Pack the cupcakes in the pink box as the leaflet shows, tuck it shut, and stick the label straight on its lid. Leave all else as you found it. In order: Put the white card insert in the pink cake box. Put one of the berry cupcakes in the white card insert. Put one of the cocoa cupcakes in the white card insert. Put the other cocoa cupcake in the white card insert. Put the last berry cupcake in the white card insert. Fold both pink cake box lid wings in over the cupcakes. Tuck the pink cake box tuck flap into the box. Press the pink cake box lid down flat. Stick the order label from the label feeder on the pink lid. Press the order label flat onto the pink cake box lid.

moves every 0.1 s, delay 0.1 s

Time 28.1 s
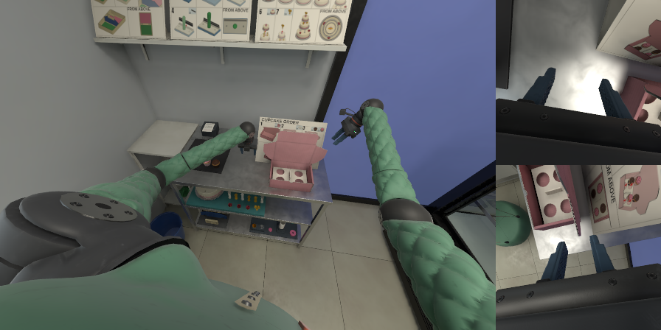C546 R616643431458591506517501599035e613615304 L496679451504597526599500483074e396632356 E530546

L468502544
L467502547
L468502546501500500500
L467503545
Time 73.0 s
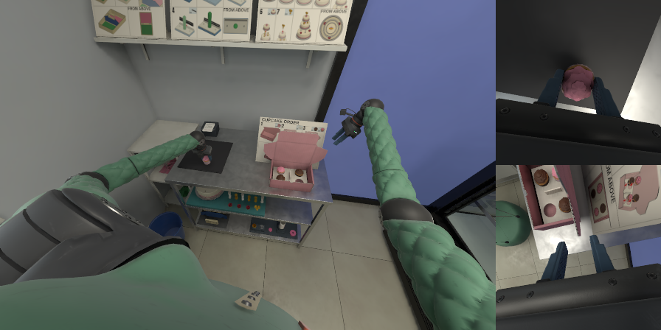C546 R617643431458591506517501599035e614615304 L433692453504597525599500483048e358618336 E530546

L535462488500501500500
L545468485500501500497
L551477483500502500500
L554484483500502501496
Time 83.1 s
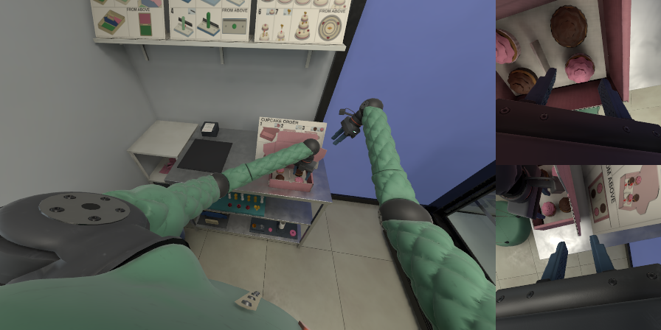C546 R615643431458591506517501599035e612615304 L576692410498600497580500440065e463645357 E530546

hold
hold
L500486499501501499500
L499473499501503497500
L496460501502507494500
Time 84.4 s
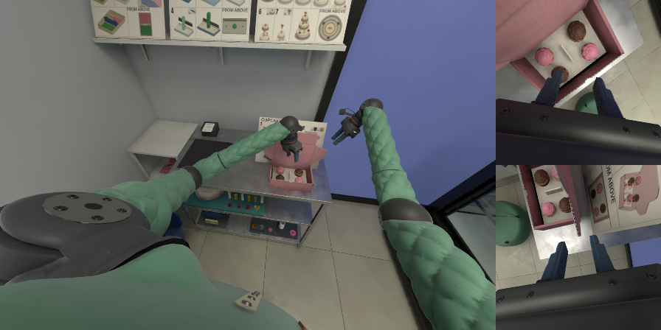C546 R615643431458591506517501599035e612615304 L557656416531595504547489412043e429639362 E530546

L463477518504514489495
L464482520504514489500
L464483523505514488497
L464488525505514488500
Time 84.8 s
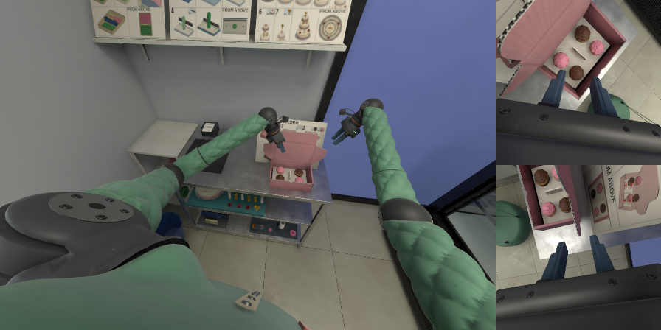C546 R616643431458591506517501599035e612615304 L541648425546589502525489404035e412635361 E530546

L464492527505515489500
L465500527504515489500
L468507527504514489500
L471516527505514489500
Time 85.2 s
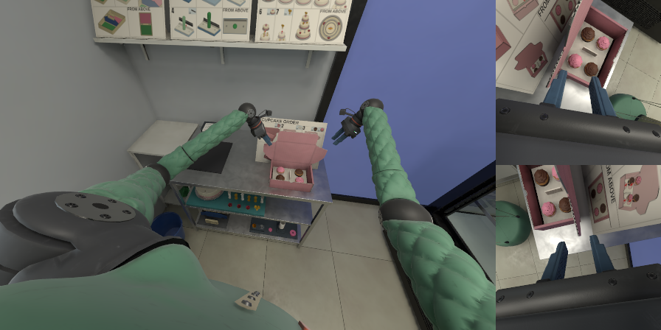C546 R616643431458591506517501599035e613615304 L527648437560580495503492400035e400632358 E530546

L476522525505514489500
L482523519504512490500
L487520513503509493500
L494510507502504496500
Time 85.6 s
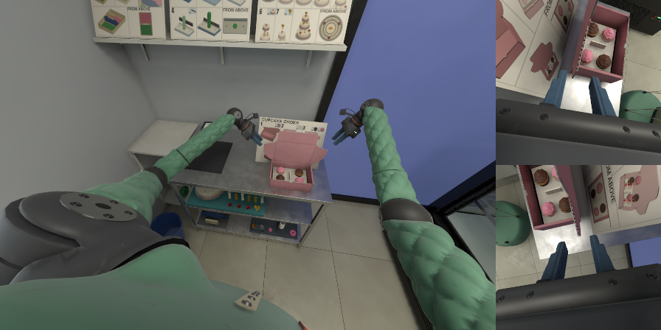C546 R616643431458591506517501599035e613615303 L519658446569571488485499401035e400635355 E530546

hold
L500498498
hold
R499500498 L500499498500500500497
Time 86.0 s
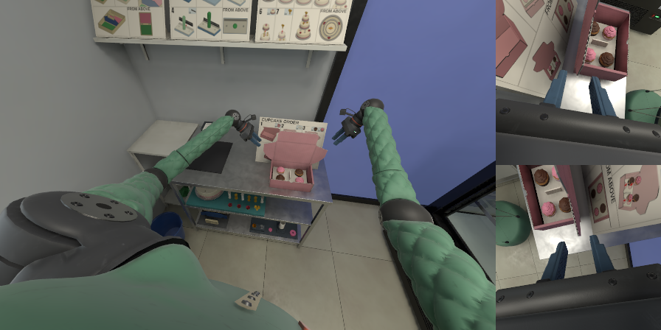C546 R616643431458591506517501599035e613615303 L518659447570570488484500401035e400635355 E530546

R494510499501500500500 L506505498501501501497
R489521500501500500494 L512511497501501501494
R485531500 L518515496
R484533501501500500489 L519516496500500500496
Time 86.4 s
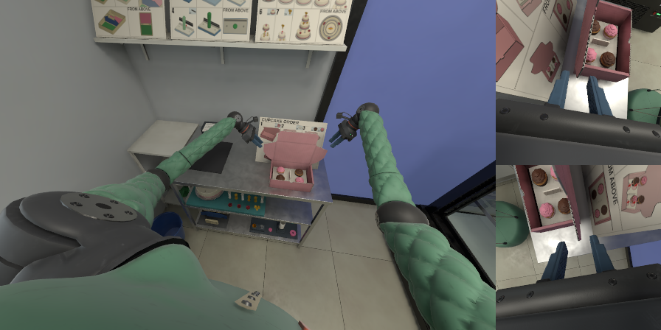C546 R612651431458591507516500599029e610619303 L522663447570571488483500402028e403637355 E530546

R485531500 L519516495
R488524499 L515513496
R492514499 L509506496
hold
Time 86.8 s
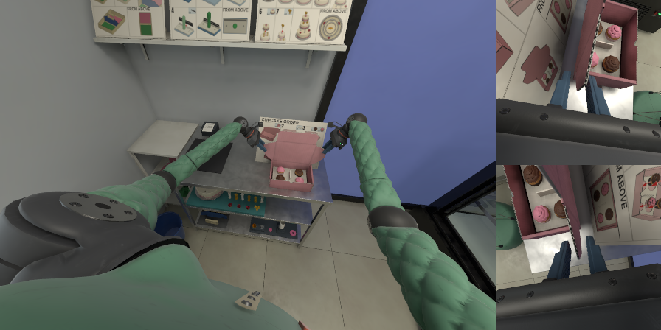C546 R607662432458590507516499599024e606623302 L528669445570571488483500402024e408640354 E530546

L499498499
R500497498500500500476 L500498499501499500476
hold
hold
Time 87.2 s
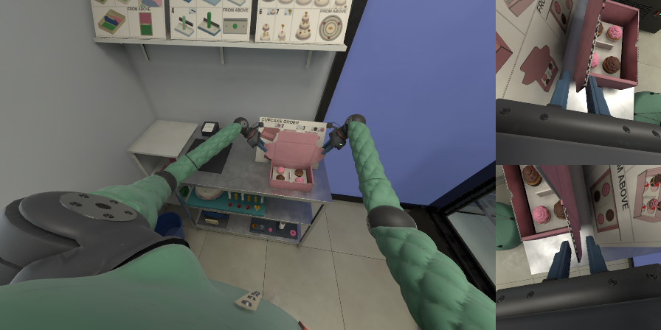C546 R607662432458591507516499599008e607623302 L528669445570571489483501401023e408640354 E530546

hold
hold
hold
hold
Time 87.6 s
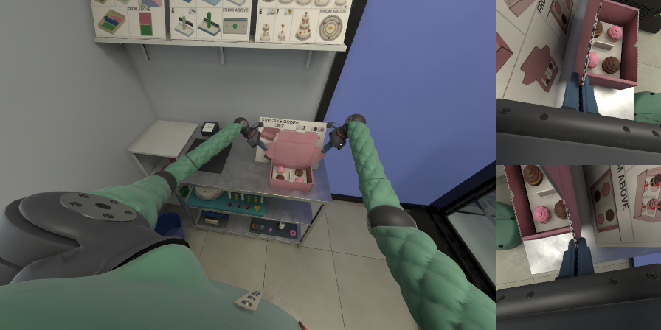C546 R607662432458591507516500599002e606622302 L528669445570571489483500401002e408640354 E530546

hold
R500498497500504500500 L500499497500496500500
R500498495500509500500 L500499495499492500500
R499499492500514500500 L500499492499487500500
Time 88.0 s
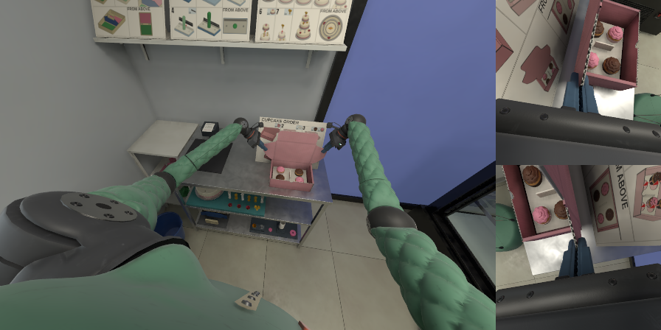C546 R607662431459591509522500598002e606625301 L528669445570571492489500401002e406641353 E530546

R499499491500517500500 L500499490500483500500
R498498491500518500500 L500499490500482500500
R497498491500519500500 L501499490500482500500
R497499492500519500500 L501499491499481501500
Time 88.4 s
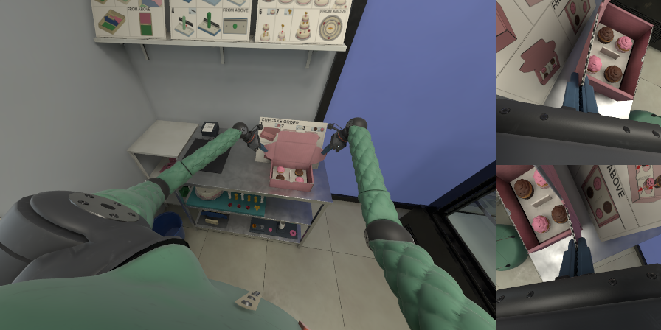C546 R606662429463591520546500589002e606634294 L528669442570571510514500401002e400644347 E530546

R497499493500519500500 L502499491500481501500
R497499493500519500500 L503499491500482500500
R496499493500519500500 L503499491500482500500
R495498493500518500500 L504499491500482500500
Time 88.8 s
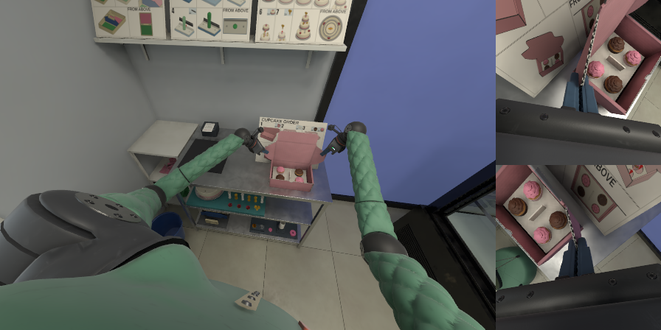C546 R604662426469590529568500573002e603643288 L529669439565571528540500408002e399649341 E530546

R495498493500519500500 L505499491500481500500
R495499494500519500500 L505499491500481500500
R494499494500519500500e483509499 L506499492499481500500
R494499495500518500500 L506499492500482500500
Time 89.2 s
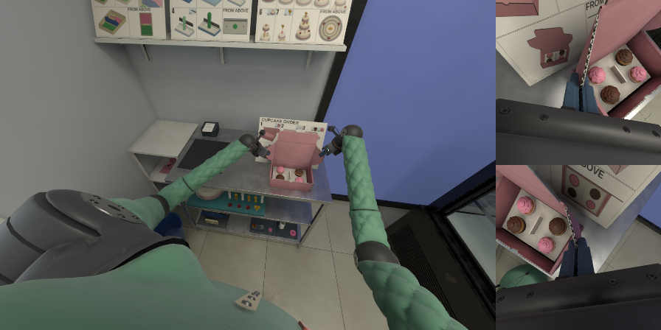C546 R602662425478591536586500552002e598649284 L531669436554571545564500423002e404657334 E530546

R493499495500518500500 L506500493500482500500
R493499495500518500500 L507499493500482500500
R493498496500519500500 L508499494500481500500
R493498497500518500500 L508499494500481500500
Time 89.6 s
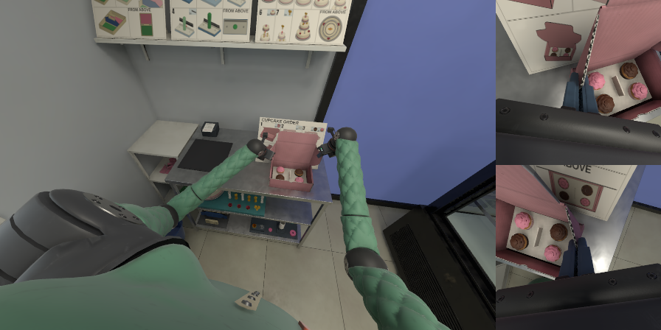C546 R599663423489591541596500527002e591654281 L533669434540571558582500443002e415665328 E530546

R492498497500519500500 L508499495500481500500
R492498498500519500500 L508499495500482499500
R492499498500518500500 L508499495500482500500
R492499498500518500500 L508499496500482500500
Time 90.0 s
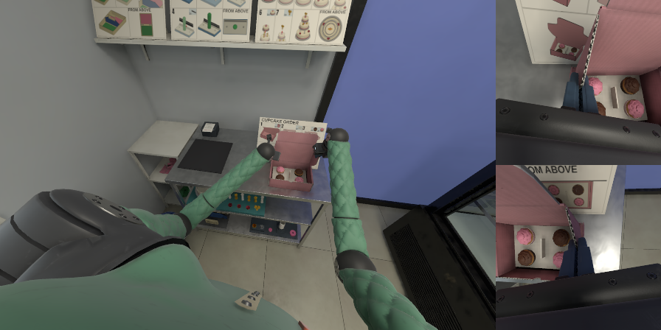C546 R596663423501590543600500500002e583657281 L536669432523571567594500467002e429671322 E530546

R493499498500518500500 L509499496500482500500
R493500494504515500500 L507501494504485499500
R494503489509510499500 L504504490509490498500
R495506484514505498500 L501507487514495497500
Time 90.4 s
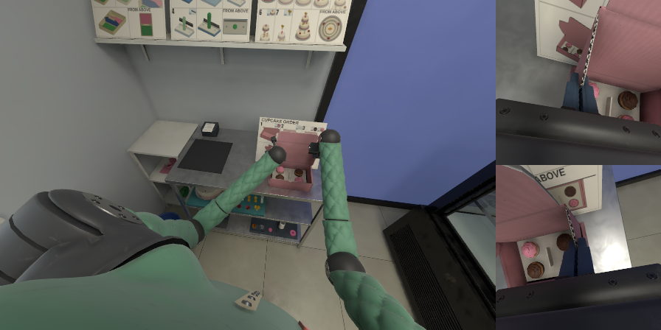C546 R593663421511587547598500478002e576661277 L538670430509566575599500488002e439675315 E530546

R496508482517502498500 L499508485517498497500e488509478
R497510482518500497500 L498509486518500497500e485507478
R498511484518500497500 L498511488518500497500e486507478
R500512485518498497500 L499511490518502498500e487505480
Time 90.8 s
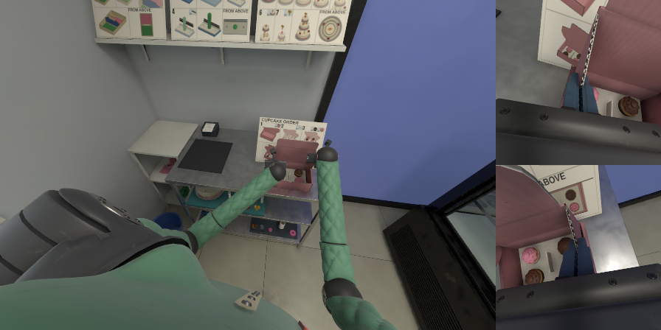C546 R592667415515572568597502477002e573672260 L538674426511544589599497489002e432679306 E530546

R501514486518497496500 L498512490519503499500e486504481
R501513488517496495500 L497511492518504500500
R501512489515496495516 L497510493515504500500
R501508492509497497500 L498506495510503501500
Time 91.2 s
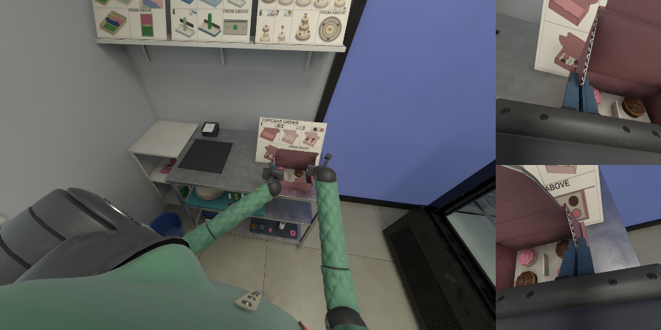C546 R592673411515553584598500483002e574679244 L537679423517521596599500483002e425680298 E530546

hold
R500500499501500500500 L500499499
hold
hold
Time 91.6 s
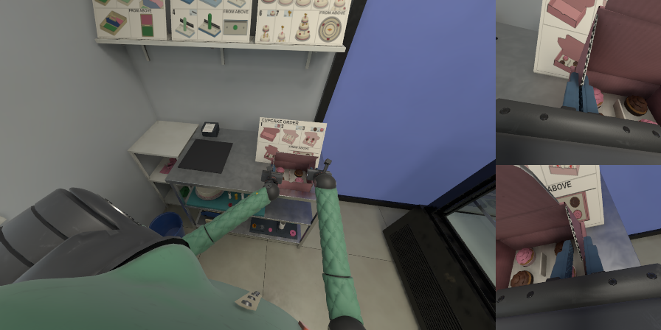C546 R592674410514550585599499484018e574680241 L537680423518518597598501482002e424680297 E530546

hold
hold
R501498499
hold
R501497499
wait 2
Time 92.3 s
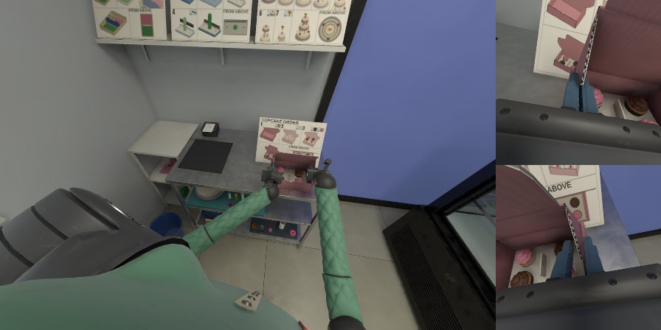C546 R592674410515550585599499484018e574679242 L537680423518518597598501482002e424680297 E530546

R500499498
R500498496
R498492488
R497485478
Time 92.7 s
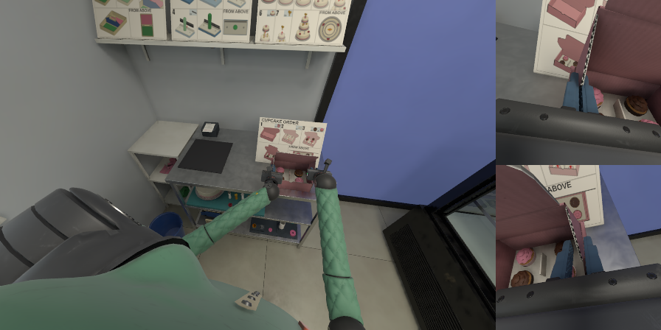C546 R591673409515550585599499484018e574680240 L537680423518518597598501482002e424680297 E530546

R495476468499497499500
R494469465496494498500
R496467474494490496500
R498467484492487494500
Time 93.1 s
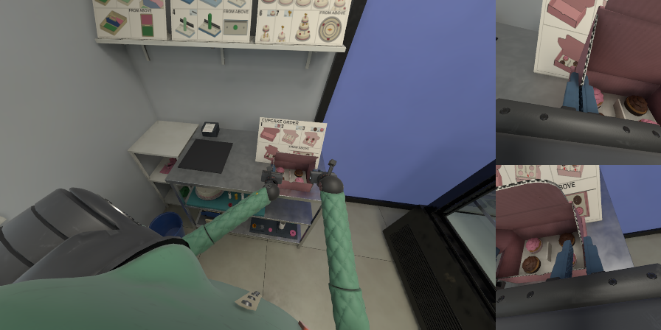C546 R589662397510554584600495491018e581680234 L537680423518518597598501482002e424680297 E530546

R499471492490486494500
R499471495489485493500
R498473496490485493500
R498473496490485493505
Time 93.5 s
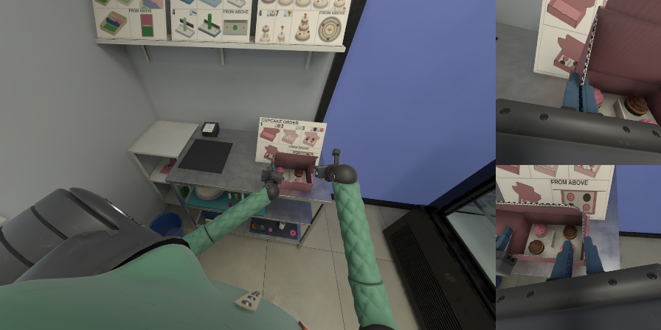C546 R589650394499565576598486513018e598673241 L537680423517518597598501482002e424680297 E530546

R497476498490485494500
R496477501490484493507
R494481504490485493500
R492482507490485493508
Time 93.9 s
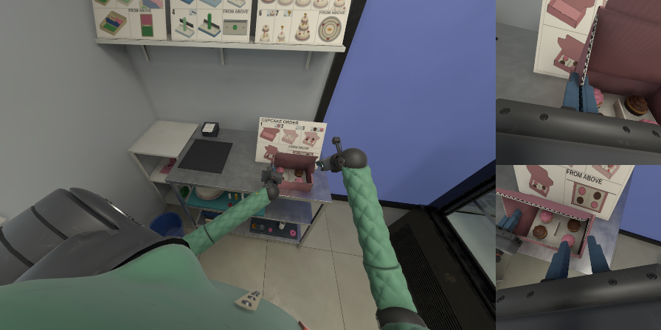C546 R587642395491575565591480536028e611664252 L536680423518518597598501482002e424680297 E530546

R490486510490485494500
R489488511490485494510
R488490514490485493500
R487492516491486493510
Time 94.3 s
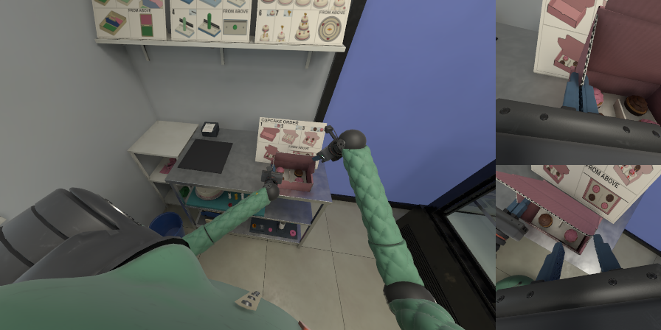C546 R582637400486585551579478558046e616653266 L536680423517518597598501482002e424680297 E530546

R486495518491486494500
R486496519490486494511e495473539
R486495520490485493500e493471540
R486495520491485493511
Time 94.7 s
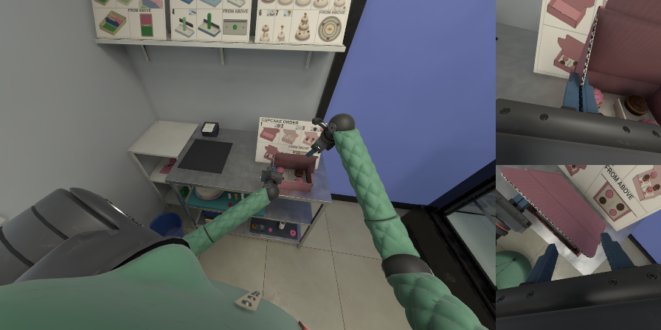C546 R576636408486593535562481576067e615642281 L536680423518518597598501482002e424680296 E530546

R486495519491486493500
R486495519490486493508
R487497518491486493500
R488501517491485493504
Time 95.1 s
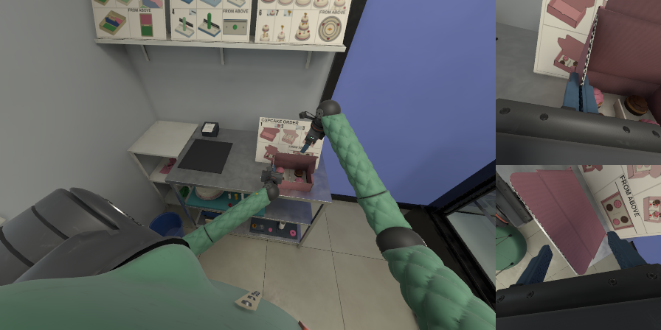C546 R570635417490598519543487589086e612629295 L536680422518518597598501482002e424680296 E530546

R489506514491486493500
R491510513491486493500
R493514510491486494500
R494517504492488495500
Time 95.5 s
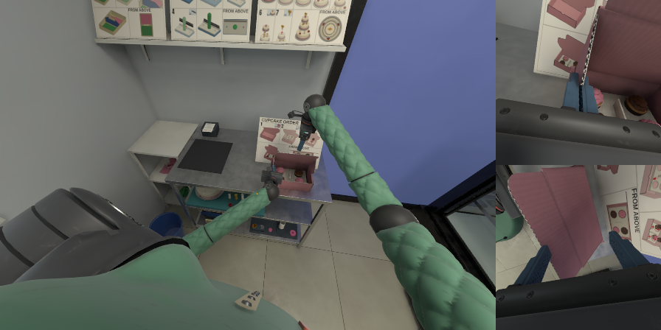C546 R566640423497600504523497597090e607619305 L537680422518518597598501482002e424680296 E530546

R495518491496493497500
R495521477
R497522475
R498523480
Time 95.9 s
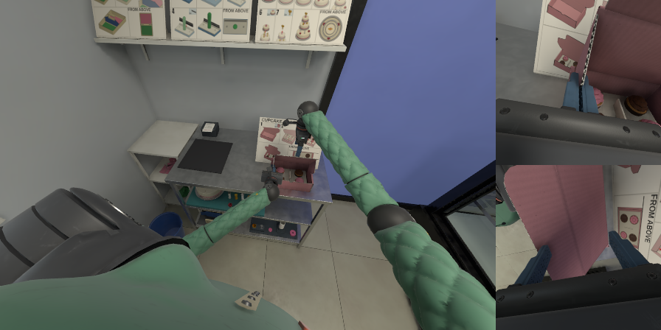C546 R564649417500600500516500599089e608624302 L537680422518517597598501482002e424680295 E530546

R498525488
R499527493
R500526498
R501525502
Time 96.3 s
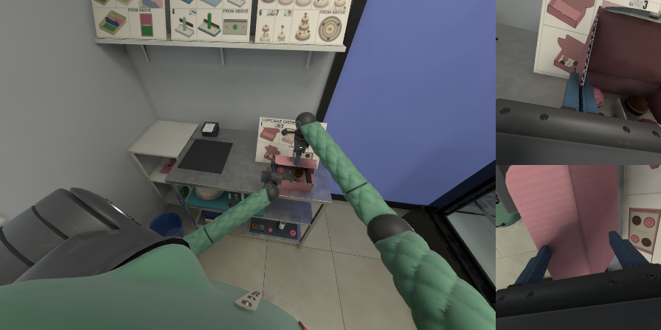C546 R564660415499600499516501599089e607629298 L537681422518517597598501482002e424680296 E530546

R502523506
R503522510
R503519513
R503517515501500499489
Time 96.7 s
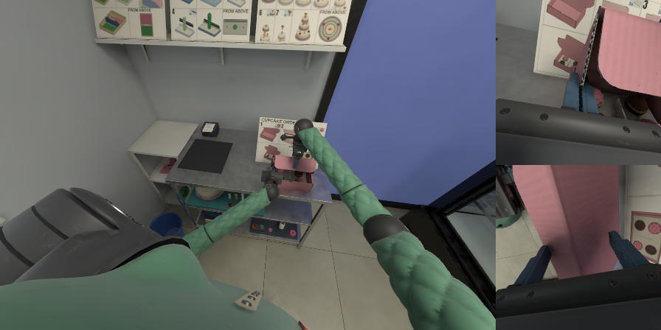C546 R565669419499600499516501599090e604629300 L537680422518518597598501482002e424680296 E530546

R501518508502500499500
R500518499503500500500
R500511496
R501503497
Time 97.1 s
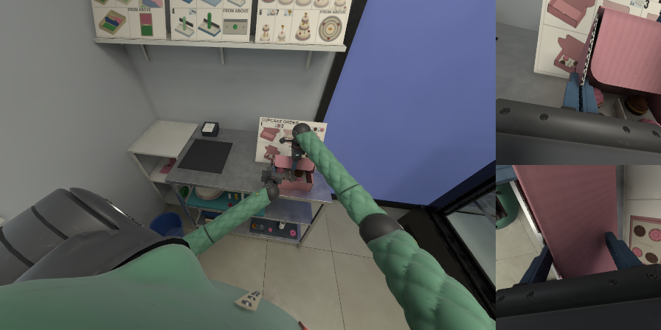C546 R565676420500600500516500599079e603631299 L537680422517518597598501482002e424680296 E530546

L501498498
hold
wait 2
L501498498500500499516
hold
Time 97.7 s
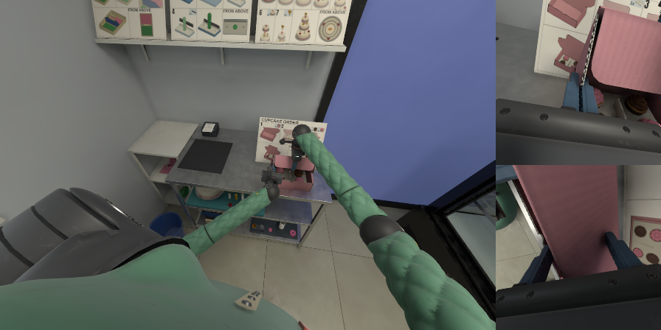C546 R565676421500600501516499599079e603631299 L537680422517518597598501482002e424680296 E530546

hold
hold
L498497492
L496495479
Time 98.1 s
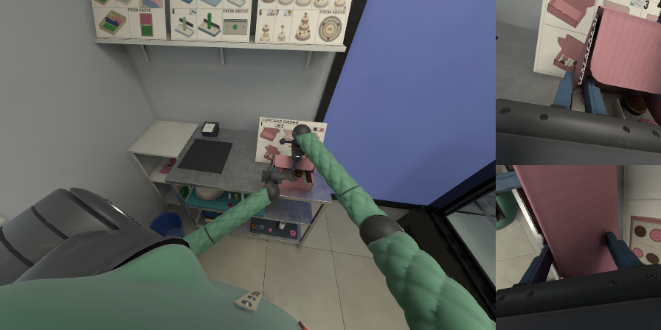C546 R565676421500600501516499599079e603631299 L537680422517518597598500483018e424681295 E530546

L494493465e490503484
L493490455e487503478
R500499499501501500500 L493488458
R500500500502501499500 L495486468
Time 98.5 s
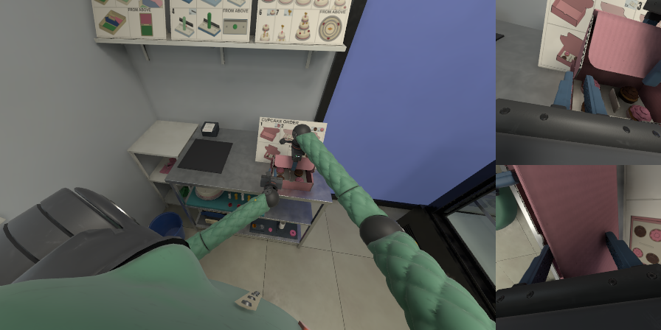C546 R565675421500600501516499599080e603631299 L534677407517518597598500482018e418681285 E530546

R500503499506500499500 L495481482
R500507497510500498500 L495474495
R500510494513500498500 L493467508501501503500e495495523
R500513492515500498500 L491463522501502508500e491489541
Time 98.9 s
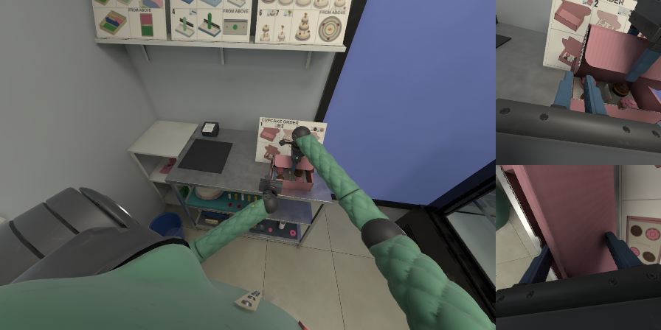C546 R565677421503599512517488598080e606635294 L532669402517518597598501482018e415681286 E530546

R499514492515500498500 L487465534500503511503e487484551
R499515492514500498500 L485472543500504513500e485480555
R499514493512500498500 L482481547500504514505e482477554
R499514493509500498500 L479488550500504515500e480473553
